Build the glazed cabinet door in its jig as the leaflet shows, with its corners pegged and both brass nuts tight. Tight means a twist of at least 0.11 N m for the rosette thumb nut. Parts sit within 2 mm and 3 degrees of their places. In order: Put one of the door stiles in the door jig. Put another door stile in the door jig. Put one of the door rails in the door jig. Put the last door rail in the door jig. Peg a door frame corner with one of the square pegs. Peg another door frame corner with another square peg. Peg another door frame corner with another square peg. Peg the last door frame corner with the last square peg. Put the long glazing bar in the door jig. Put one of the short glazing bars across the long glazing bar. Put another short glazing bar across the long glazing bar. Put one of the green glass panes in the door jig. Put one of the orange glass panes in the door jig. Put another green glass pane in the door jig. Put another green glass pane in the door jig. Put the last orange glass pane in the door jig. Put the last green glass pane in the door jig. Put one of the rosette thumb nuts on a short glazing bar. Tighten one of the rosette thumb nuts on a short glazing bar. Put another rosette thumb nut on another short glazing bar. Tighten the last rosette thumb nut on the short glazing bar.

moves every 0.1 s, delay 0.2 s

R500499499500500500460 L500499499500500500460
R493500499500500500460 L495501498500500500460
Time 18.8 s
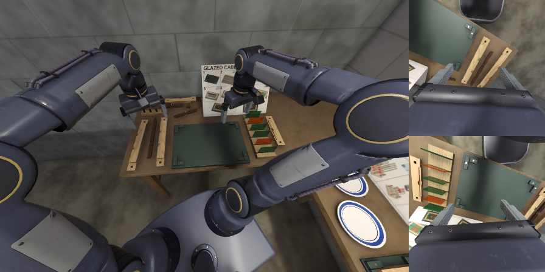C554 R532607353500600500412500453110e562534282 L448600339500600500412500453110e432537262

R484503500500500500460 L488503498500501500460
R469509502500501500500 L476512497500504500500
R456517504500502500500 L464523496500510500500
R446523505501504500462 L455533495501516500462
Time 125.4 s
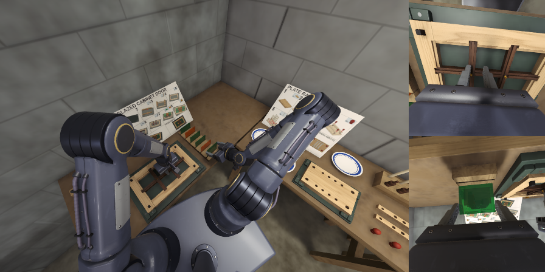C554 R510673355442557558429500430084e585573329 L448682320500600500429500429031e445551286

R458497481474487491500 L435488477
R459499479468487488500 L432492484
R462498479466489487500 L430494489
R469498482470494486500 L436497494
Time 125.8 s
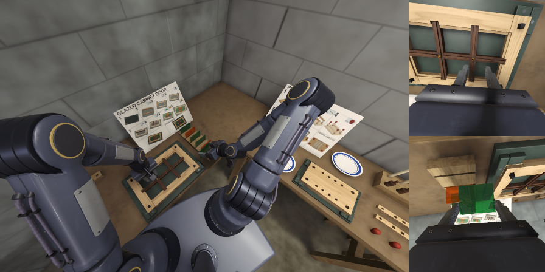C554 R495671349442575533438486422084e567558330 L423676310500600500429500429039e426546276

R474498485476497485500e445484504 L443498497
R476499485480498483500e445491505 L445499498
R475501485481500477500e436497506 L440499499
R474502486484500471500 L436500500
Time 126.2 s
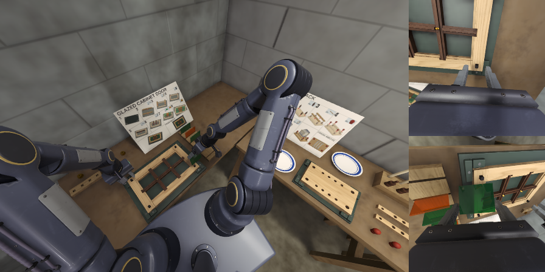C554 R483670342459591494439468427084e544551332 L397675308500600500429500429039e411549271

R473504486487499465500 L433502501
R473509486490497464500 L438503500
R474517487493495468500 L453504500
R479524489495495474500 L470504500
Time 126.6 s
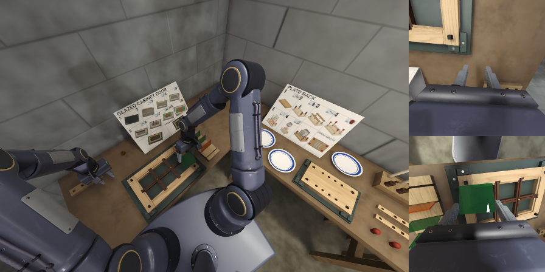C554 R470673336507596471427485433084e511555332 L367676308500600500429500429039e398556269

R488524493497497485500 L486502500
R495520497499498495500
R500510499
hold
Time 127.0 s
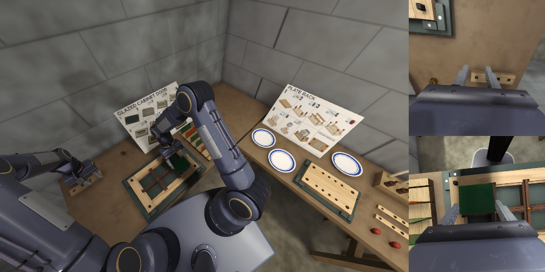C554 R464682333532589468429500430084e491569333 L359677308500600500429500429039e394560269

hold
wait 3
R502500500 L502498500
hold
L502499500
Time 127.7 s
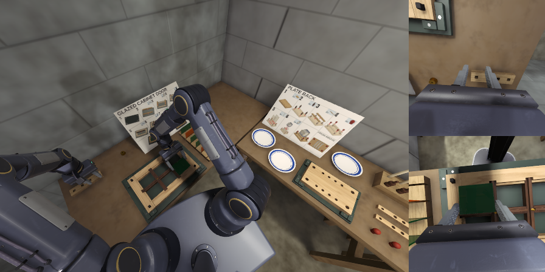C554 R464683333532589468429500429084e491570333 L359677308500600500429500429039e394559269

R502499500
hold
hold
R500502499500501500500
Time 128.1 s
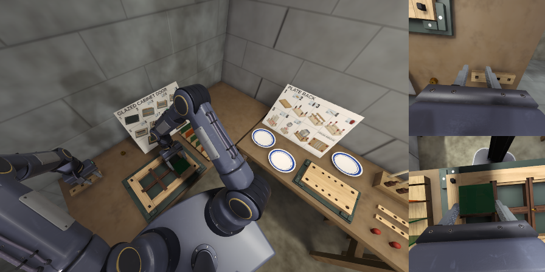C554 R464683333532589468429500429084e491570333 L359677308500600500429500429039e394559269

R500505499499501499500
R501506499
R502505499
hold
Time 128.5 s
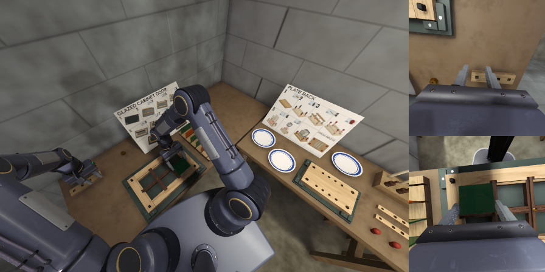C554 R464685333533589467429500430084e490571334 L359677308500600500429500429039e394559269

R503501498
R503500498
hold
hold
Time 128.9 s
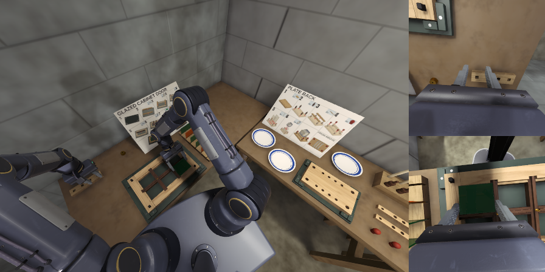C554 R464686333532589467429500430084e490572334 L359677308500600500429500429039e394559269

R503500498500501500510
R503500498500501500507
R502500498499500500500
hold
R501498499
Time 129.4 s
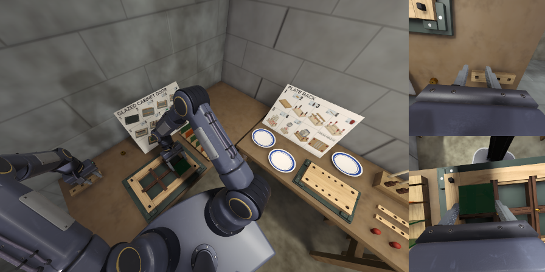C554 R464686332532589467429500430094e490571334 L359677308500600500429500429039e394559269

R501494499
R501490499
R501487500
R502484500500500501507
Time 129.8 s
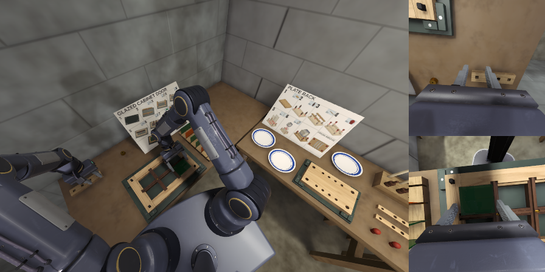C554 R465684332532589467429500430091e491570334 L359677308500600500429500429039e394559269

R506477502501501502500
R512473506502502507500
R522474512505504519500
R530480517508505530500
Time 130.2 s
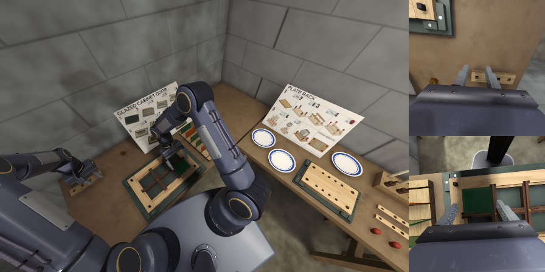C554 R466677333530590467428498431091e498562332 L359677308500600500429500429039e394559269

R534486520512504535500
R533492521516501534500
R532496522520500530500
R533498524525500525500
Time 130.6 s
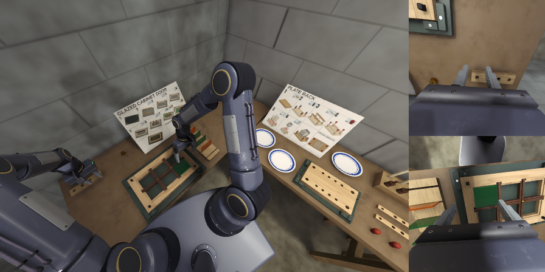C554 R479669342482597483432475432098e531549330 L359677308500600500429500429039e394559269

R536500526531503520500
R538502527534506515500
R541506527534509512500
R539510524529510509500e537533518
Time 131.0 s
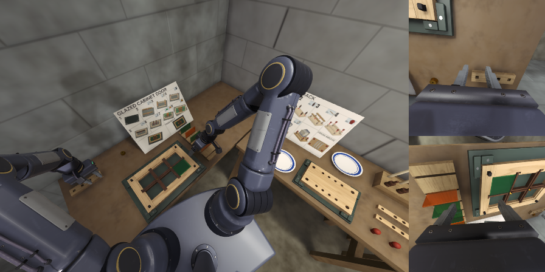C554 R492669351455588517436482425098e556550327 L359677308500600500429500429039e394560269

R528516516517507506500e527535521
R516518508507503503500
R507511503
hold
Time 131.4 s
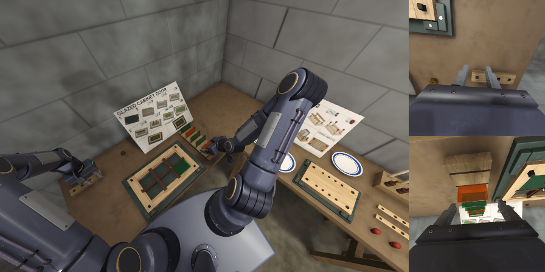C554 R505674360449571549430499429098e567562334 L359677308500600500429500429039e393559269

hold
hold
R500500500
R499502501
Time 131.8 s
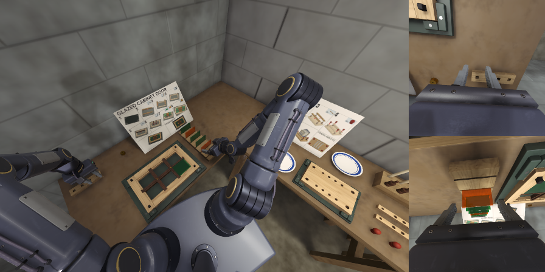C554 R506676360449570550429500429098e568563334 L359677308500600500429500429039e394559269

R494508505
R491513509
R492512508
R495507504
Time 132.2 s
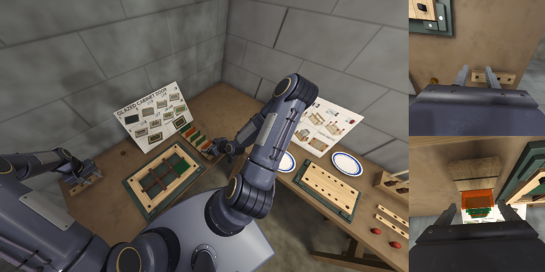C554 R504680363449570550429499429098e566567338 L359677308500600500429500429039e394559269

R498503501
hold
hold
R500499499501500500482
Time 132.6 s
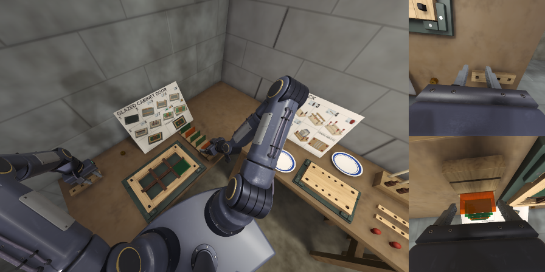C554 R503681364449570550429499429098e565569341 L359677308500600500429500429039e394559269

hold
hold
hold
hold
hold
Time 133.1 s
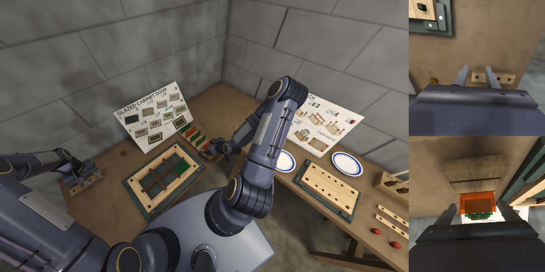C554 R503681364449570551429500429086e565569341 L359677308500600500429500429039e394559269

hold
R500499499500500500495
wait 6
R500499499
hold
hold
R500496499
R500492499
R500488499
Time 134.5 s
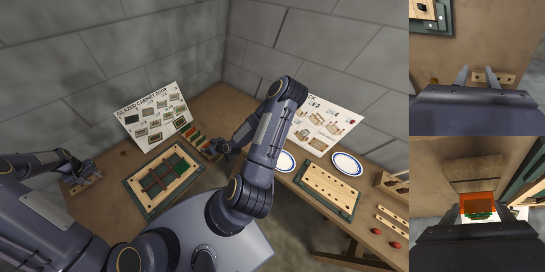C554 R503681364449570551429500429084e564569340 L359677308500600500429500429039e394559269

R501486499
R501484499
R499483498
R490481493498499500500
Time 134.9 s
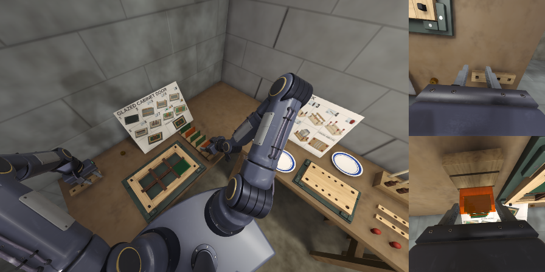C554 R503675364450570551429500429084e564563336 L359677308500600500429500429039e394559269

R480481485495498499500
R465486473485493497500
R453492462473488495500
R451496459464487493500
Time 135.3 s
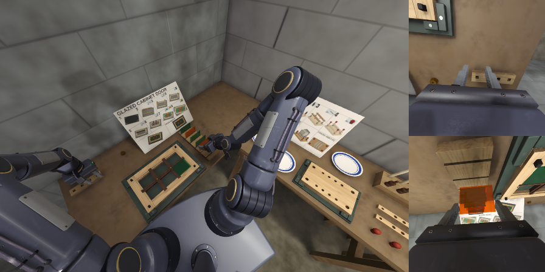C554 R494669358449576541432494427084e558553330 L359677308500600500429500429039e394559269

R455498460461489490500
R459499462464494486500
R460499463468497481500
R462501464474499474500
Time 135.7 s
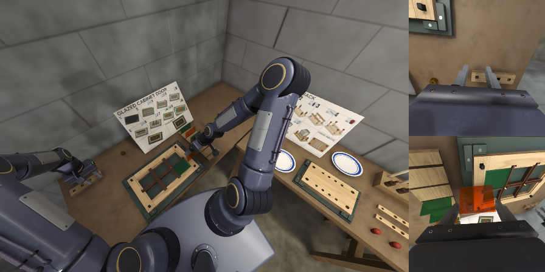C554 R475668341459590489440464429084e542551331 L359677308500600500429500429039e394559269

R465504466481499469500
R467507468487496464500
R467510469491493460500
R467519471494491464500
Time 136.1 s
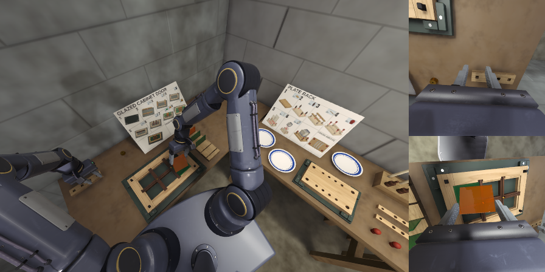C554 R460669327500592460427473437084e508556332 L359677308500600500429500429039e394559269

R471527476497491473500
R482529483498494484500
R493524492499498494500
R499514498
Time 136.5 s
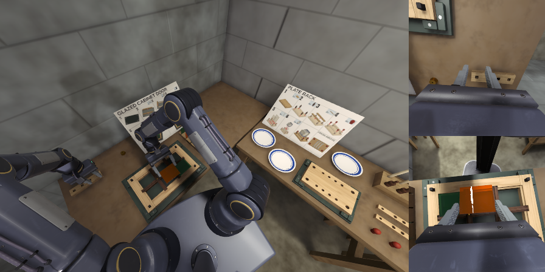C554 R448679317542580458429500430084e477577326 L359677308500600500429500429039e395559269

hold
hold
hold
R501502500500499500500
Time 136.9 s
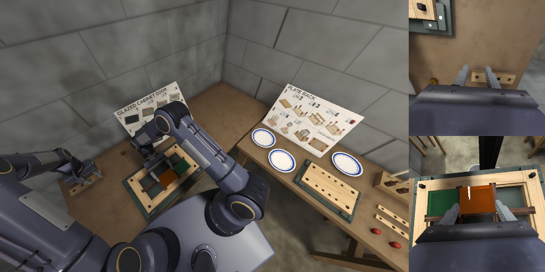C554 R447683317542580457429500430084e475580326 L359677308500600500429500429039e394559269

R502505500499499500500
R502505499
R502503498
R502502498
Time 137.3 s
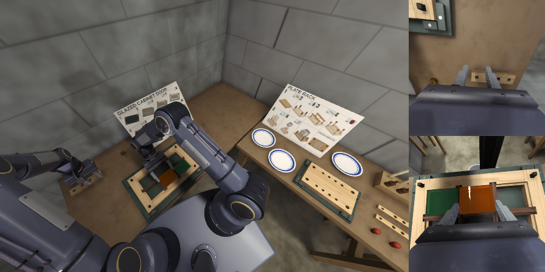C554 R447685317543579457429500429084e475582326 L359677308500600500429500429039e394559269

R502501498
hold
R502500499
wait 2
R502500499500500501510
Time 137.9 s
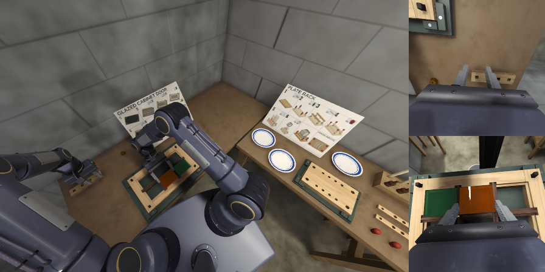C554 R447685316543580457429500429084e475582326 L359677308500600500429500429039e394559269

R502500499500500501507
hold
hold
hold
hold
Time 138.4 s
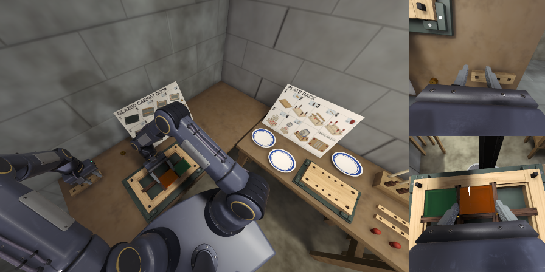C554 R447685316542580457429499429094e475581326 L359677308500600500429500429039e394559269

R501498499
R501493499
R501489499
R501486500
